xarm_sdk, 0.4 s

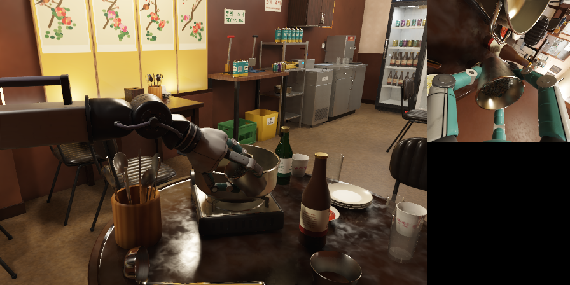R 405 852 237, 29 76 -58, 32 50 81, 54, tips 0 -40 146, 28 18 145, -28 17 145. Camera 821 360 513, -69 66 -31, 69 73 0
arm.set_servo_cartesian([404.7, 851.8, 237.2, 125.9, -5.7, 154.8])
arm.set_gripper_position(323)
arm.move_thumb(0.0, -39.6, 146.1)
arm.move_index(27.6, 17.6, 145.0)
arm.move_middle(-27.7, 17.2, 144.9)

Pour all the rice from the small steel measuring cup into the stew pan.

arm.set_servo_cartesian([344.5, 914.5, 263.0, 120.6, -19.4, 153.6])
arm.set_gripper_position(235)
arm.move_thumb(0.0, -7.2, 133.5)
arm.move_index(-5.1, -3.4, 125.5)
arm.move_middle(5.4, -2.9, 125.4)
